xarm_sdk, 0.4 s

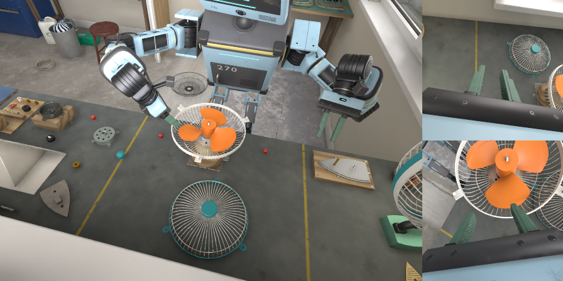R 543 -175 231, -33 38 -86, 75 66 0, 68. L 563 316 296, 69 -15 -71, -21 -98 0, 30. Base. Camera 1091 65 797, -64 -11 -76, -22 97 4
right.set_servo_cartesian([542.9, -175.4, 230.8, 179.7, -30.1, 131.6])
right.set_gripper_position(522)
left.set_servo_cartesian([563.4, 315.8, 295.9, 179.9, -45.1, -12.2])
left.set_gripper_position(230)
base.move(0.0, 0.0, 0.0)

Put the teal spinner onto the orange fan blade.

right.set_servo_cartesian([568.8, -269.6, 199.4, 179.7, -19.5, 115.2])
left.set_servo_cartesian([563.4, 315.9, 295.7, 179.9, -45.1, -12.2])
